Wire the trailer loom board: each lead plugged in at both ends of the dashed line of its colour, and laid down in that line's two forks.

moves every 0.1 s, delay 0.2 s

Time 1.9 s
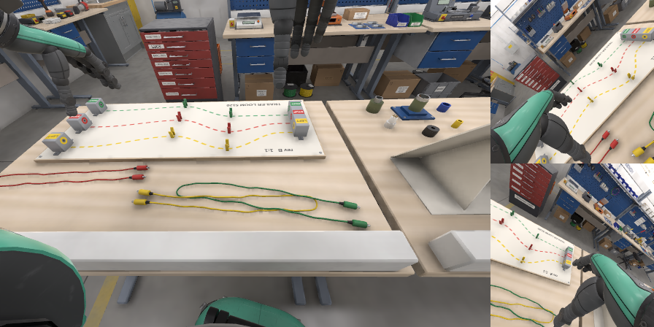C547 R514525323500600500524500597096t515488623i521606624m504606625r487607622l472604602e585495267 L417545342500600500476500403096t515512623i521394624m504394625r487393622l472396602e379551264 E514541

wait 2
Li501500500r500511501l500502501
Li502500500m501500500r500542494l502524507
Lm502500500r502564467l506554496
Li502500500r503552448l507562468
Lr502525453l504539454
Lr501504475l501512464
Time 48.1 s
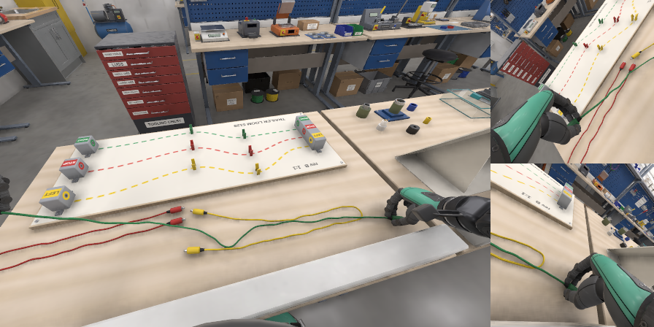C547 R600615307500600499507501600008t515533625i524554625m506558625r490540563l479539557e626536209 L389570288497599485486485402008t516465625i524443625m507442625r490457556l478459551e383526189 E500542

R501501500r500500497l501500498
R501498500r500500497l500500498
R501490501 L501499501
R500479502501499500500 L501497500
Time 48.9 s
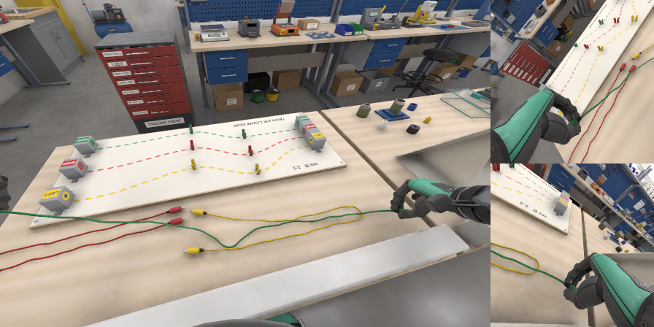C547 R601602309500600501505499600008t515533625i523554625m506558625r490540557l479540552e625535205 L389569289497599486486486402008t516465625i524443625m507442625r490457556l478459551e383527189 E500542

R500433512503496500500r500502499l500501499e501504506 L504488502503501499500
R500431513504496500500 L505488505504501499500
R504432513505495500500 L508490514505501500500
R509433515507494500500 L513492525507501500500
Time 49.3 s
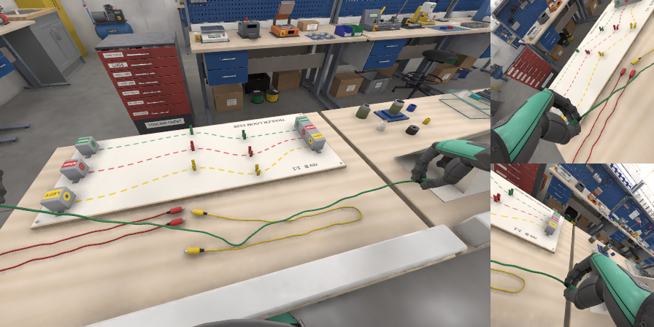C547 R601574315500600506500494600008t515533625i523555625m506558625r490542556l478541551e625536207 L391563290497600491484491402008t516465625i524443625m507442625r490457556l478459551e383527188 E500542

R515435518508492501500 L518497537508502499500
R519436520509491501500 L521500546509503499500
R521436521510490501500 L523502551510503499500
R522437520511490501500 L523502553510502499500
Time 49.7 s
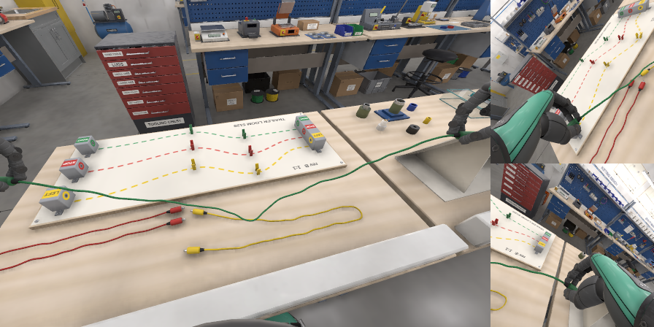C547 R606547322498599517490483598008t515533625i523555625m506558625r490542556l478541551e627535214 L397562304498600502482501402008t516465625i524443625m507442625r490457556l478459551e378527198 E500542

R521440520510491502500 L523503553510502498500
R520443522510492502500 L521503554510502498500
R517455526509492502500 L518505557509502499500
R514469531508493502500 L513508561508502499500
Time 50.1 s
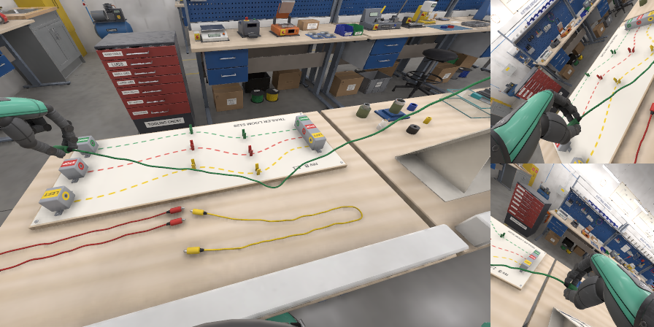C547 R614523331492595530478469593008t515533625i523555625m506558625r490542556l478541551e628531226 L406562326500599515479514403008t516465625i524443625m507442625r490457556l478459551e372528217 E500542

R510484536506495502500 L508511565507501499500
R507494539505496501500 L505513568506501500500
R505499540504497501500 L503514569505501500500e511514560
R505501541505497501500e493491529 L503514569505500500500e516512558
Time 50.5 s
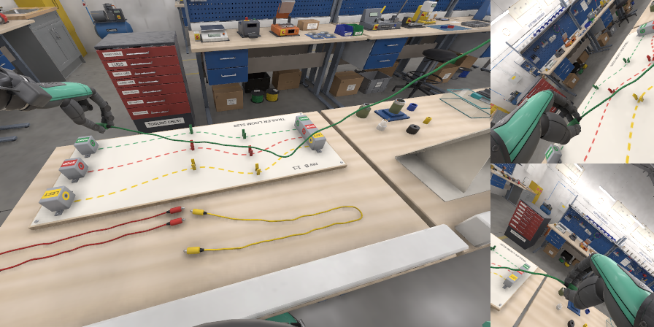C547 R619514345487592537471461587008t515533625i523555625m506558625r490542556l478541551e627528240 L410566352502597523476523406008t516465625i524443625m507442625r490457556l478459551e372534240 E500542

R506501541505496501500 L502512570506500500500e521511556
R506499540505496502500 L503513569505501500500
R505500539504497502500 L502513568505501500500
R505500537504497501500 L502513565505500500500
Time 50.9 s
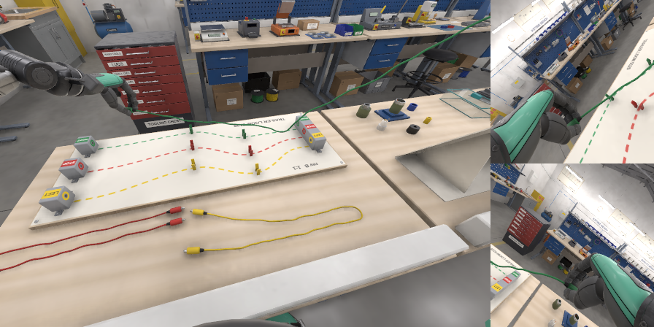C547 R621514362483589541467455583008t515533625i523555625m506558625r490542556l478541551e623524253 L412571380503596529475528407008t516465625i524443625m507442625r490457556l478459551e380539264 E500542

R505500531504497501500 L501511553505500500500
R503499522 L500508538
R502499511 L499504521
R501499503501500500500 L499500509
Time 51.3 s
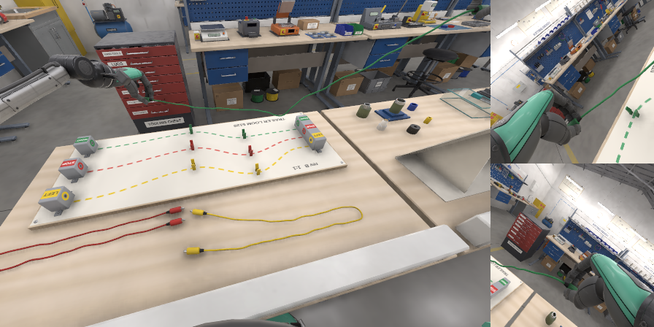C547 R622514376479587544464451579008t515533625i523555625m506558625r490542556l478541551e617521266 L413576403504594533474533409008t516465625i524443625m507442625r490457556l478459551e394543281 E500542

hold
hold
L499500499501500500500
hold
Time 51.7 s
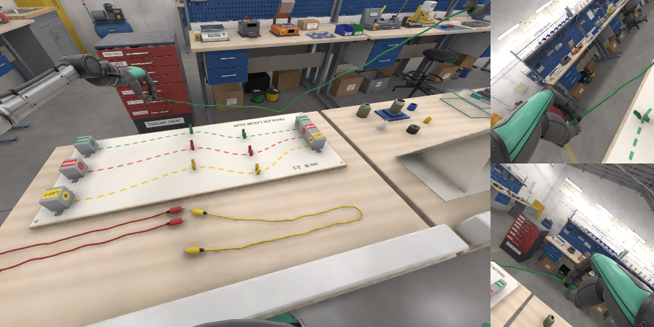C547 R622514376479587545464450579008t515533625i523555625m506558625r490542556l478541551e616521268 L413576405503594534474533409008t516465625i524443625m507442625r490457556l478459551e397543283 E500542

hold
hold
R500499499
hold
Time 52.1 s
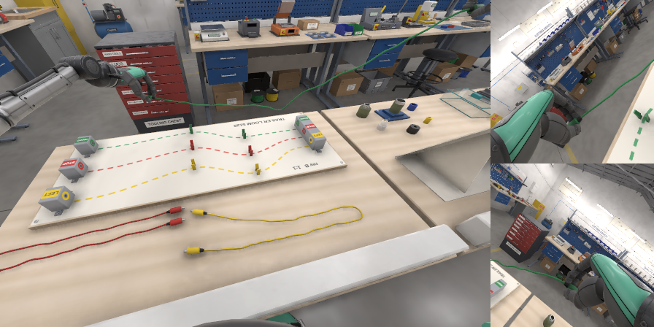C547 R622514376479587545464450579008t515533625i523555625m506558625r490542556l478541551e616521267 L413576404504594534474534410008t516465625i524443625m507442625r490457556l478459551e396543283 E500542

hold
hold
hold
hold
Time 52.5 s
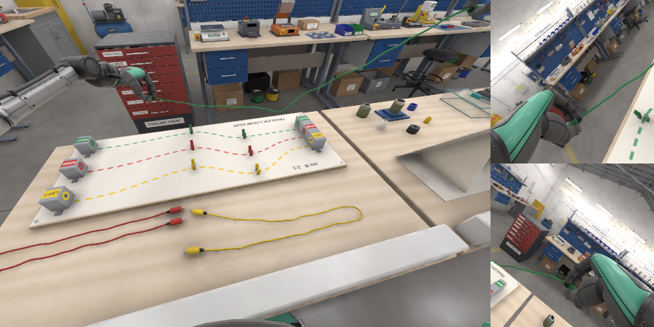C547 R622514376479587545464450579008t515533625i523555625m506558625r490542556l478541551e616521267 L413576404503594534474534410008t516465625i524443625m507442625r490457556l478459551e396543283 E500542

hold
hold
hold
hold
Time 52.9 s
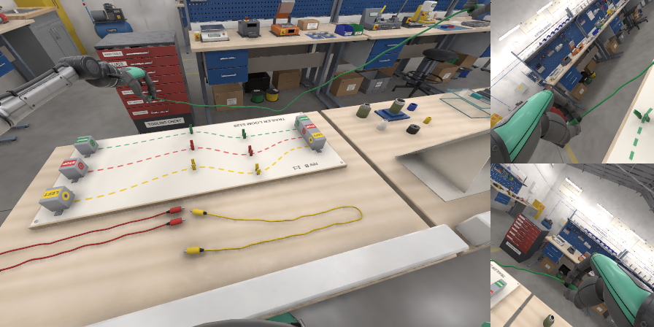C547 R622514376479587545464450579008t515533625i523555625m506558625r490542556l478541551e616521267 L413576404503594534474534410008t516465625i524443625m507442625r490457556l478459551e396543283 E500542

hold
hold
hold
hold
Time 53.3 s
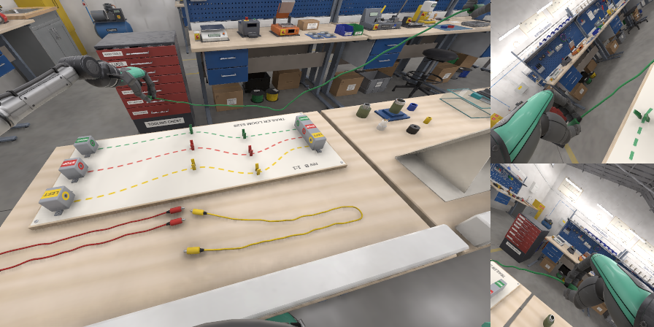C547 R622514376479587545464450579008t515533625i523555625m506558625r490542556l478541551e616521267 L413576404503594534474534410008t516465625i524443625m507442625r490457556l478459551e396543283 E500542

hold
hold
R500502502 L499502500499499500500
R500504505 L499504500
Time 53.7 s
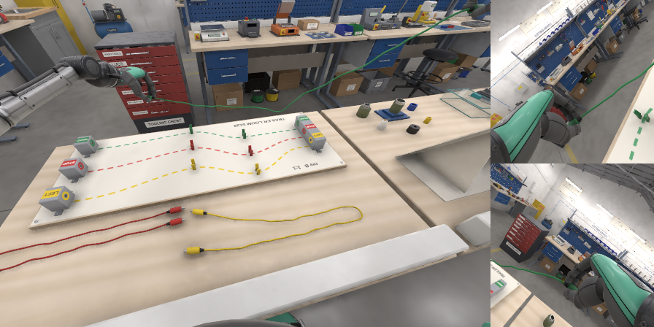C547 R622514376479587545464450579008t515533625i523555625m506558625r490542556l478541551e616521267 L413576404503594534474534410008t516465625i524443625m507442625r490457556l478459551e396543283 E500542

R500508509500499499500 L498507499498498501500
R500512513501498499500 L497510499498498501500
R500515515501498499500 L497512499497498501500
R500516516500498499500 L497513499497497501500
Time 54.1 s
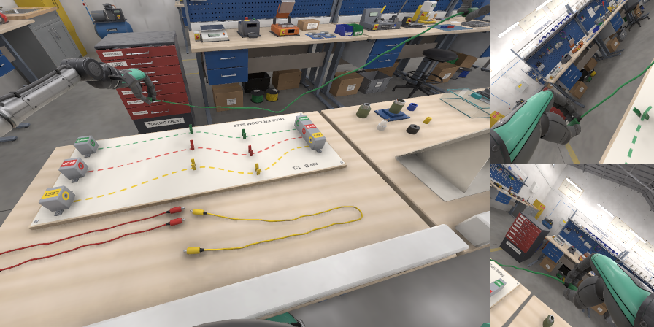C547 R622517380479587545463450578008t515533625i523555625m506558625r490542556l478541551e614521271 L412579404502595532476532408008t516465625i524443625m507442625r490457556l478459551e397544283 E500542

R500516515500498499500 L497514499497497501500
R500517514 L497516499497498501500e503501502
R500520510501499500500 L497520499e503502503
R500523507 L499522499499499500500
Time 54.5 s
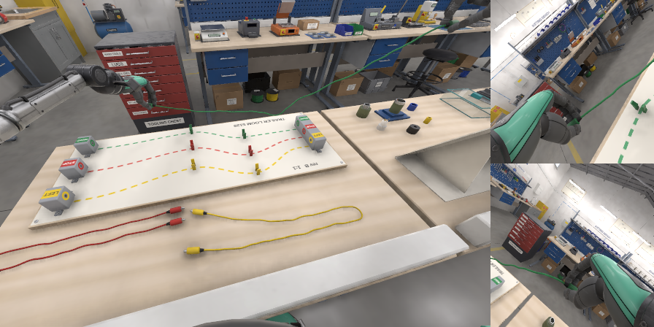C547 R622525386479587545460450577008t515533624i523555625m506558625r490542556l478541551e608521278 L410586403500596527479527406008t516465625i524443625m507442625r490457556l478459551e398545284 E500542

R498526503 L500525498
R494525501 L501524499501499500500
R489522500e514514487 L501522499503500500500
R484519501e512509488 L502519498503500500500
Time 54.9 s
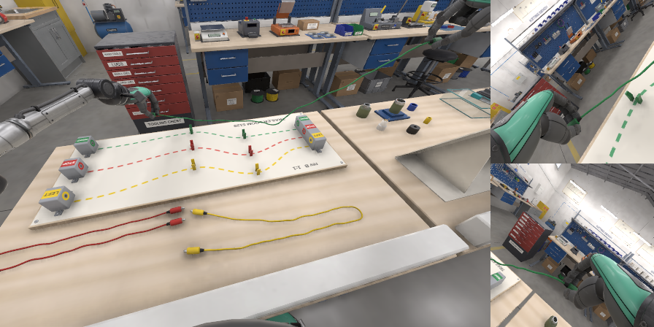C547 R621534388479587545460450577008t515533624i523555625m506558625r490542556l478541551e610527276 L410595403499596527480527406008t516465625i524443625m507442625r490457556l478459551e399548284 E500542

R480517501e510510489 L502518498504500500500
R477517501e509511489 L501517498504500500500
R473517504500501500500 L497515496503499499500
R466519508500502500500 L491512493501497499500
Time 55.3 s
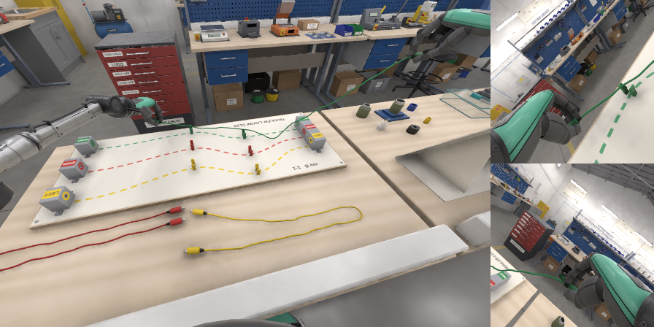C547 R614542388479587545460450577008t515533625i523555625m506558625r490542556l478541551e614531271 L411602403499595532480532407008t516465625i524443625m507442625r490457556l478459551e399551283 E500542

R456521514500505500500 L483507489500496500500
R446522519500507500500 L477505485498495500500
R439523522500508500500 L471503482497493500500
R437524523500508500500e487495517 L470501481496493500500
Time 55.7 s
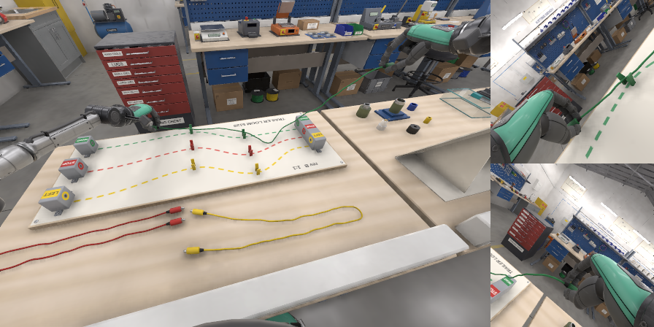C547 R597551394482587546465450579008t515533625i523555625m506558625r490542556l478541551e615534271 L405606399498595532485532406008t516465625i524443625m507442625r490457556l478459551e394552279 E500542

R437524523500508500500e482491522 L470499481496493500500
R438524523500509500500 L470497481496493500500
R438524523500509501500 L469496481496493500500
R437524523500509501500 L469495481496493500500
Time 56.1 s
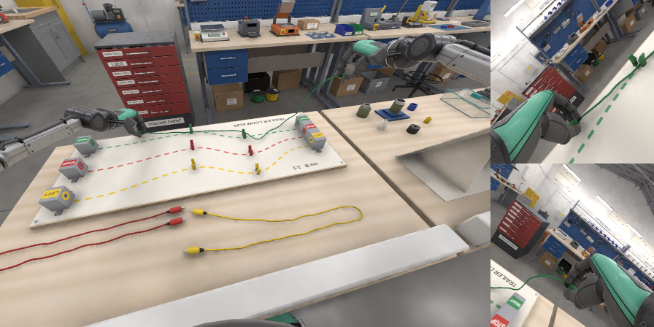C547 R572561403488587548474451583008t515533624i523555625m506558625r490542556l478541551e608532279 L393606391495596527495527404008t516465625i524443625m507442625r490457556l478459551e388550272 E500542

R438525524500509500500 L469496481495493499500
R440526523500509500500 L470497482496493499500
R449528519499509500500 L472497483496494499500e491491489
R460532512496508500500 L475497484496494500500
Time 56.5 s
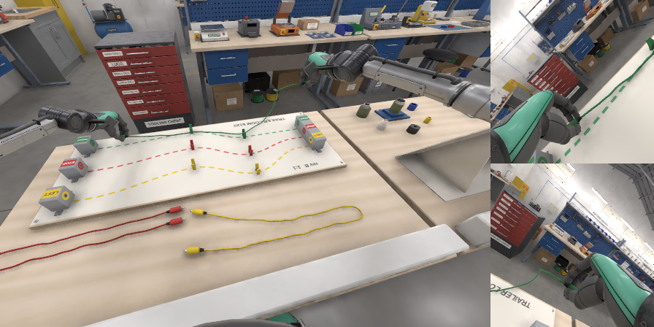C547 R544572413493587549484451586008t515533624i523555625m506558625r490542556l478541551e591536292 L379605382494598521506521402008t516465625i525443625m507442625r490457556l478459551e383548266 E500542

R479537501493505499500 L482496488
R495542491490502499500e489510504 L489498492499497500500
R507543485490499499500e503508498
R511542482490496499500 L499499499
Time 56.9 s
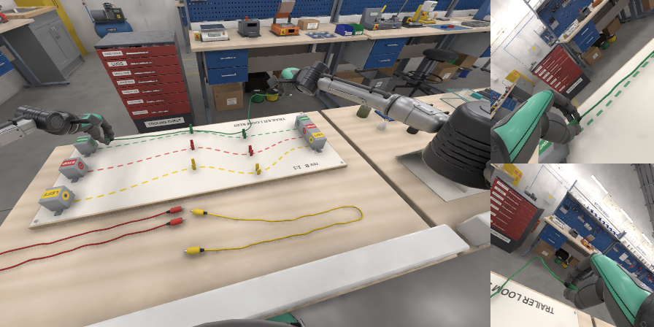C547 R536586413497591542489458590008t515533624i523555625m506558625r490542556l478541551e580541297 L372604378493598517511518402008t516465625i525443625m507442625r490457556l478459551e381546263 E500542

R512539481490492499500
R510532482492489499500
R508522486494490499500
R505515490496493499500
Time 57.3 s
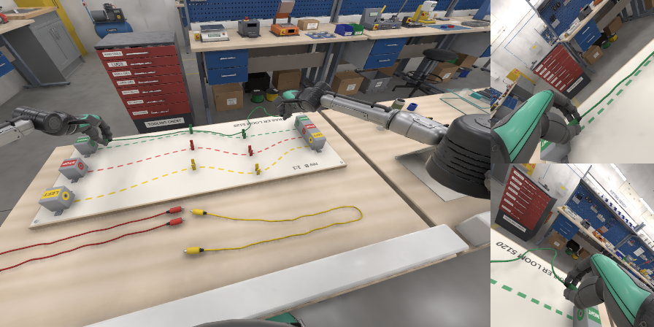C547 R540603405494596528477472593008t515533624i523555625m506558625r490542556l478541551e584545295 L372604378493598517512518402008t516465625i525443625m507442625r490457556l478459551e381546263 E500542

R503507495
hold
R500500499500499500500
hold
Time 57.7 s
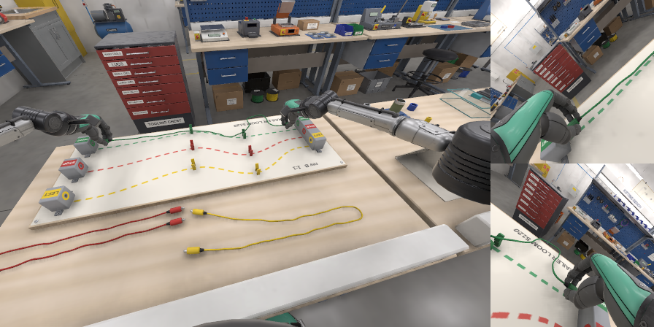C547 R541606403494597525473474593008t515533624i523555625m506558625r490542556l478541551e586546294 L372604378493598517512518402008t516465625i525443625m507442625r490457556l478459551e381546263 E500542

hold
hold
R505499500500499500500
R510499501500497500500
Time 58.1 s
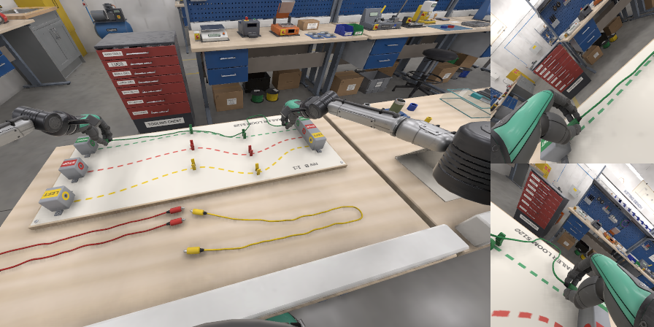C547 R541606403494597525473474593008t515533624i523555625m506558625r490542556l478541551e586546294 L372604378493598517512518402008t516465625i525443625m507442625r490457556l478459551e381546263 E500542

R512499501
R509500501
R509500502
R508499502
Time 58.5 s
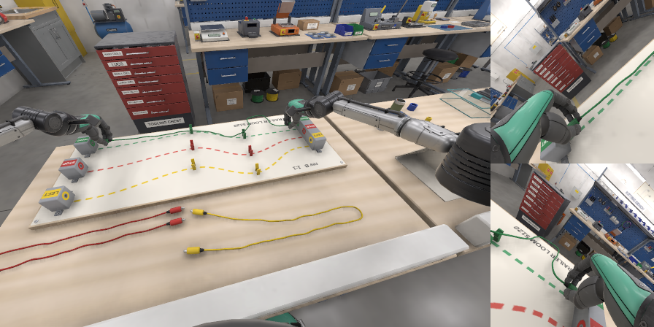C547 R545606403493597525470474592008t515533624i523555625m506558625r490542556l478541551e587546293 L372604378493598517512518402008t516465625i525443625m507442625r490457556l478459551e381546263 E500542

R507499501
hold
hold
hold
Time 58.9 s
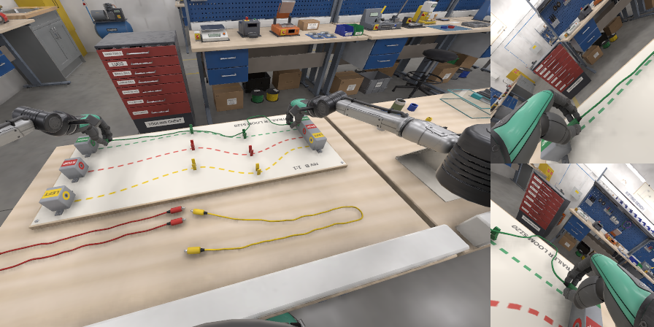C547 R547606404492597525470474592008t516534624i523555626m506558625r490542556l478541551e588547293 L372604378493598517512518402008t516465625i525443625m507442625r490457556l478459551e381546263 E500542

R510501500t502532486i497484493m500485492r500501500l500501500
R515502499t503534484i497483492m500484491
R519503499i496483492m499483491e506498497
R522503500t502534484
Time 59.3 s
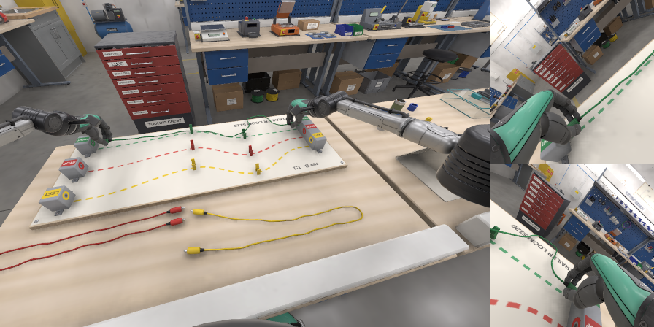C547 R548606403492597525469474592008t517534624i526555625m509558625r490543556l478541551e588547293 L372604378493598517512518402008t516465625i525443625m507442625r490457556l478459551e381546263 E500542

R524503501
R526506500 L502499500
R524505501
R521504502
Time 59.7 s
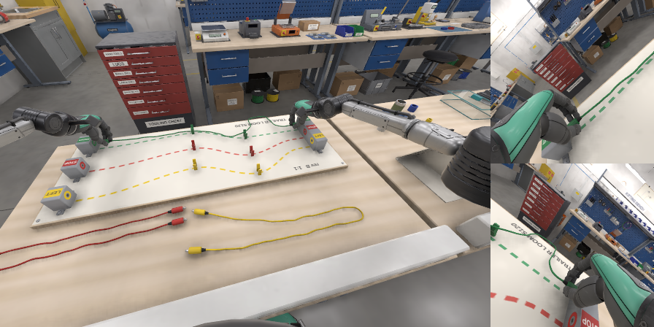C547 R551607403491596525469474591008t519538624i525558626m511561626r490543556l478542551e590547292 L372605378493598517512518402008t516465625i525443625m507442625r490457556l478459551e382546263 E500542

R508501502
R496499502
R495498502
hold
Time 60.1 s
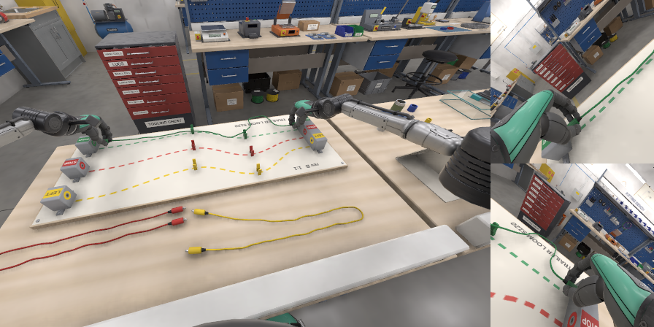C547 R549607404492597525469474592007t519538624i524558626m511561626r490543556l478542551e588547293 L372604378493598517512518402008t516465625i524443625m507442625r490457556l478459551e382546263 E500542

Lm498513494
hold
hold
hold
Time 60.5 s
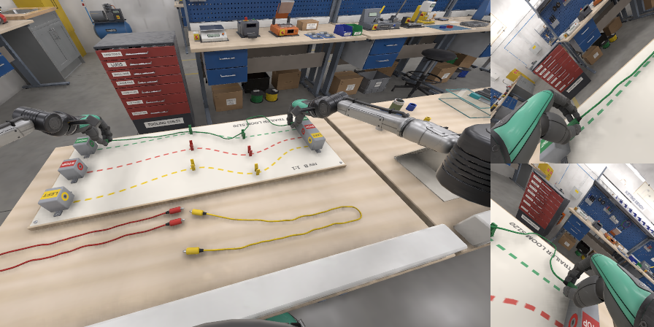C547 R548606404493597525470474592007t518536624i523557626m510560626r490543556l478542551e587546293 L372604378493598517512518402008t516465625i524442625m506442625r490457556l478459551e381546263 E500542

R499499500t502528487i497484494m495484493 Lm500511495
Rt501512496i499493498m498494498
R498500500t500499500i500501500m501500500
R498499499i500501500m503501500
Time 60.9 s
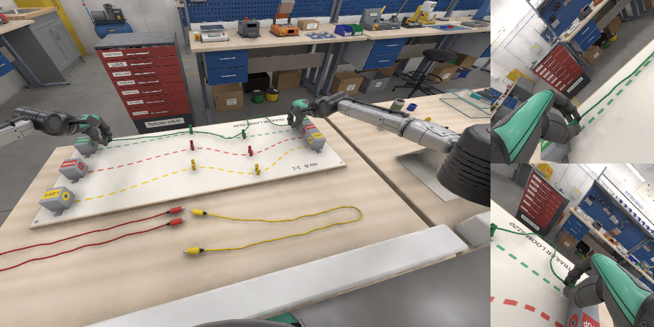C547 R548606404493597525470474592008t517536624i523557626m507560626r490543556l478542551e587546293 L372604378493598517512518402008t516465625i524442625m506442625r490457556l478459551e381546263 E500542

R499495498t500499500i500502500m501502500
R501489497t501499499i500502499m501502499 Lt500478492m499512494
R498481495501499500500t500496500i500505500m500504499
R491477492501497500500t497503500i501496500m496493499r500497510l501497509
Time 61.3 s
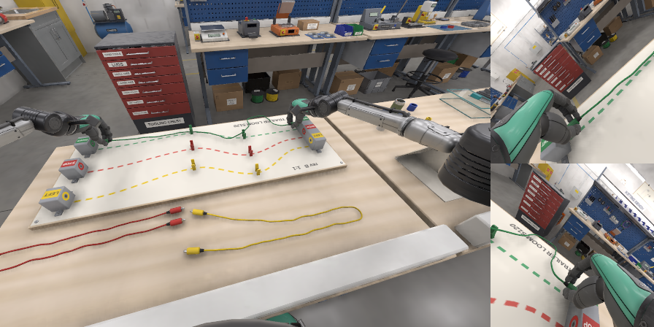C547 R548604404493597525470474592012t518534624i523559626m510562626r490543556l478542551e588545293 L372604378493598517512518402008t516465625i524442625m506442625r490457556l478459551e381546263 E500542

R478478492502494501500m496493500e505489499
R466483492503491501500t498505500i500492499
R458490493503489502500t500505500i499493499m499494499
R455495494503488502500t500504500m500494499
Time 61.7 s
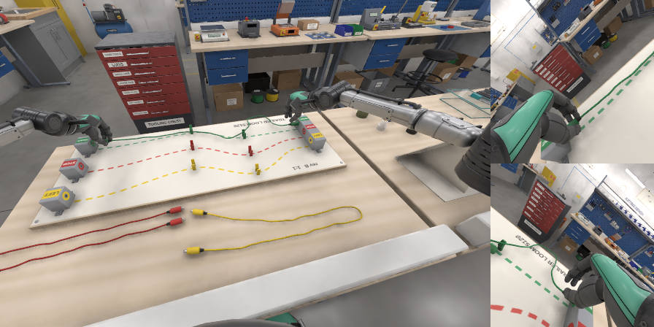C547 R538595400489596527462471588004t515536624i524555626m506556626r490540566l479539560e590542292 L372604378493598517512518402008t516465625i524442625m505442625r490457556l478459551e381546263 E500542

R457500494503489502500t500504500
R461503495503490502500t500505500i500498500
R465507495502492502500t501508498i499495499m500497499r500500499l500500499e485506506
R467508495502493502500t502519492i498490496m499491496r500500497l500500498e485506506
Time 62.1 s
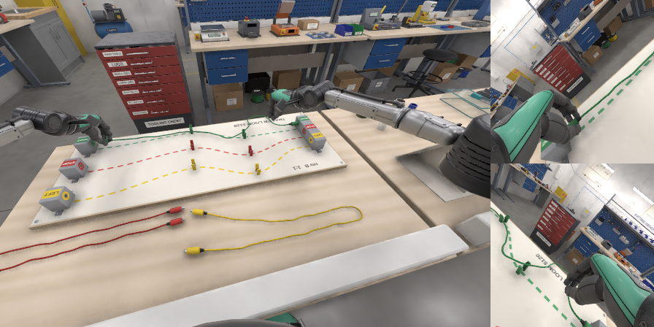C547 R522595399483594529451467581000t515540625i523551626m506551625r490540566l479539560e585544294 L372604378493598517512518402008t516465625i524442625m505442625r490457556l478459551e381546263 E500542

R468509496502493502500t502520491i497490495m499490495l501500497e484508505
R472509496501494502500t501510496i499495498m499495498r500500497l501501497
R479506497501495502500t500503499i499498499m500499499r500500497l501501497
R487503498501497501500t500502499i500498499r500500497
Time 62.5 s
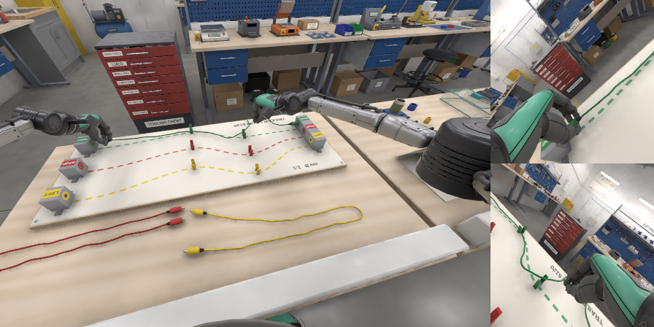C547 R509599397478593529444464575000t515544624i523550625m507549625r490540563l479539557e579547296 L372604378493598517512518402008t516465625i524442625m505442625r490457556l478459551e381546263 E500542

R494502499t500502499i500498499m500499500r500500497l500500498
R497500500m499499500r500501498l500501499 Lt499478491i498508497
R499500500
Rr500501500
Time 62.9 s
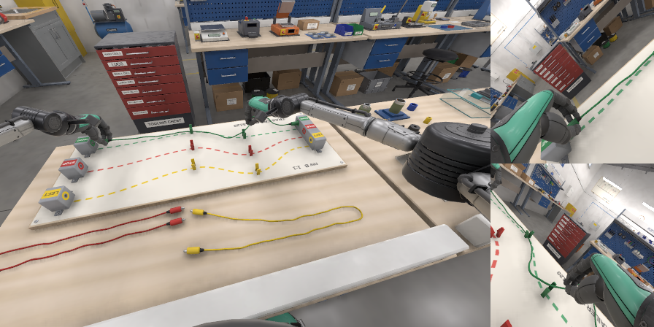C547 R505600397476593529443463573000t515542624i524550625m506550625r490540560l479540554e577548297 L372604378493598517512518402008t515465625i524442625m505442625r490457556l478459551e381546263 E500542

hold
hold
Ri499498499m501498499
hold
Rm500498499
R500499499t500504499
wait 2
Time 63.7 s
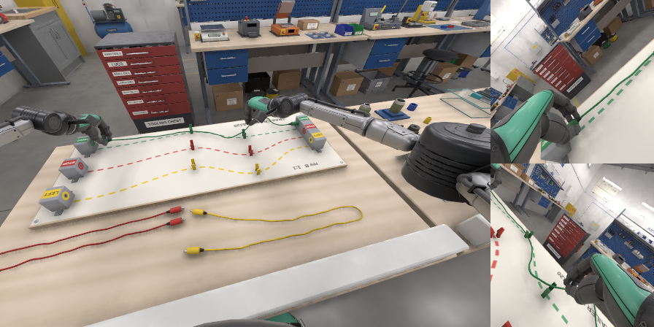C547 R505600397476593529443463573000t515542624i524550625m506550625r490541560l479541554e577548297 L372604378493598517512518402008t515465625i524443625m505442625r490457556l478459551e381546263 E500542

hold
R500500500t500502500i499499500m500500499r500500501l500500501
R499501500t500495500i500505500m500506500r500500502l500500502
R498504501500502500500t500489500i500512500m500513500
R498506502500503500500t500486500i500512500m500514500r500500502
R497509503500504500500i500511500r500500502l500500502
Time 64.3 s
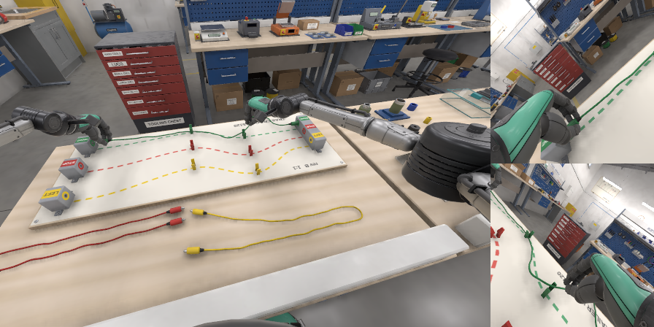C547 R505600397476593529443463573000t515541624i524553625m506553625r490541561l479540556e576548297 L372604378493598517512518402008t515465625i524443625m505442625r490457556l478459551e381546263 E500542

R497510503500505500500
R496511502500505500500r499500502 Lt499479492
R496510503501504500500r499500502l500499501
R497509503
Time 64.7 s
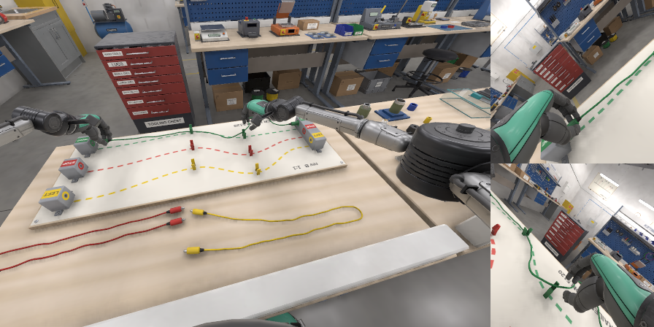C547 R504604398478593530447463576022t515528624i524565625m506565625r490541563l479540558e573549298 L372604378493598517512518402008t515465625i524443625m505442625r490457556l478459551e381546263 E500542

R498507502500501499500l500499501
Rr500499501
R500501500l501500501
hold
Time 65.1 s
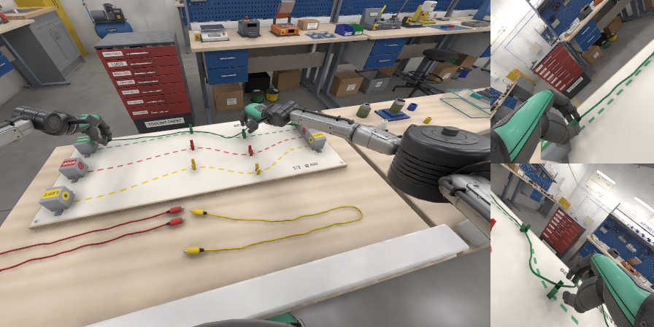C547 R503607399480593531449463578023t515528624i524566625m506565625r490541565l478539559e571551298 L372604378493598517512518402008t515465625i524443625m505442625r490457556l478459551e381546263 E500542

Rt500504500i500496500m500496500
hold
Rt500504500i500496500
Rt500504500i500496500m500496500
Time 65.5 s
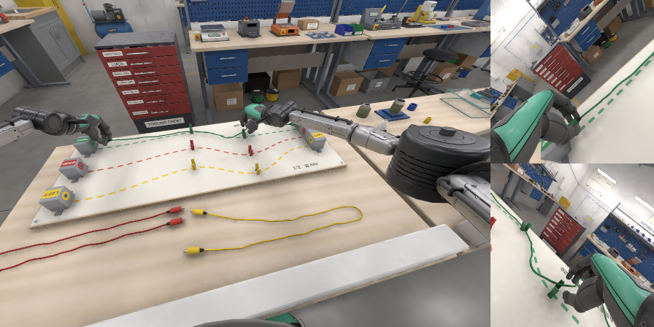C547 R503608399480593531449463578018t515530624i524563625m506562625r490540566l479539559e571551298 L372604378493598517512518402008t515465625i524443625m505442625r490457556l478459551e381546263 E500542

Ri500496500
Rt499503500i500496500m500496500
Rt499504500i500495500m500496500
Ri500495500m500496500
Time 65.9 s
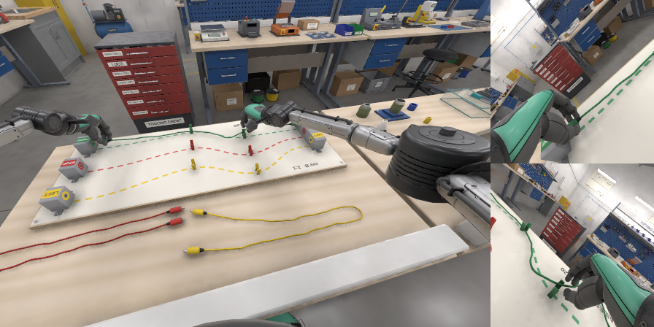C547 R503608399480593531449463578010t515534624i524558625m506559625r490540566l479539559e571551298 L372604378493598517512518402008t515465625i524443625m505442625r490457556l478459551e381546263 E500542

Rt500504500i500495500m500496500
Rt500505500i499495500m500495500
Rt500505500i499495500m500495500
Rt500506500i500495500m500494500
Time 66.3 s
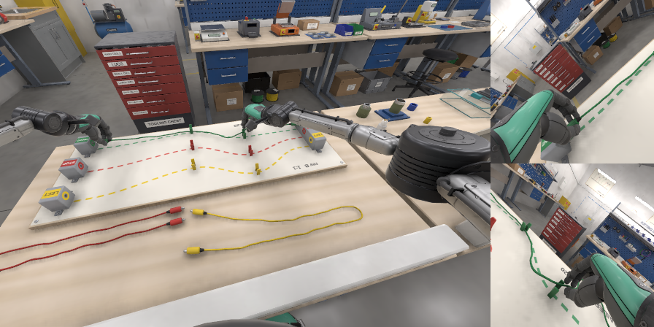C547 R503608399480593531449463578002t515537625i524553626m506555626r490540566l479539559e571551298 L372604378493598517512518402008t515465625i524443625m505442625r490457556l478459551e381546263 E500542

Rt500508499i500495498m500493499
Rt500505498i500497499m500497498
Rt500510497i498496499m500495497r500500499
Rt501514495i497493498m499493496r500500497l500500497
Rt501516495i497492497m499492496
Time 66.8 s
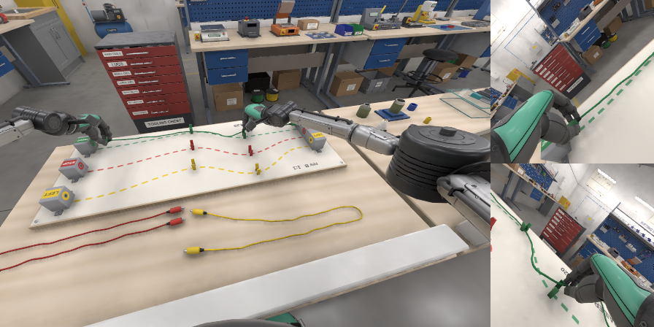C547 R503607399480593531449463578000t515538626i525550626m507553627r490540566l479539559e571551298 L372604378493598517512518402008t515465625i524443625m505442625r490457556l478459551e381546263 E500542

Rr500500497
Rt501516495r500500497l501501498
Rl501501498
Rr500500497l501501498
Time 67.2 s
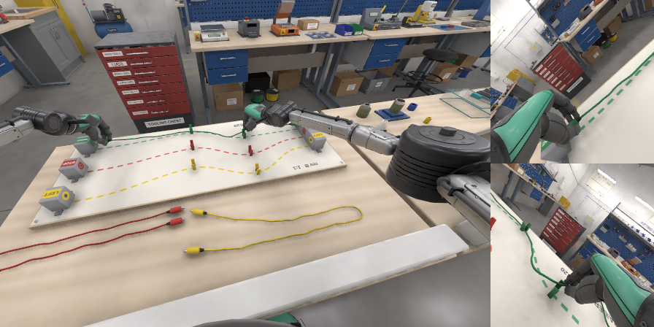C547 R503607399480593531449463578000t515539625i524549625m506552626r490540561l479540555e571551298 L372604378493598517512518402008t515465625i524443625m505442625r490457556l478459551e381546263 E500542

Rr500501497l500500498
Rl500500498
Rr500501497l500500498
Rl500501498
Rr500501498
Rl500501499
Rr500501499
R501500499500501500500r500501499
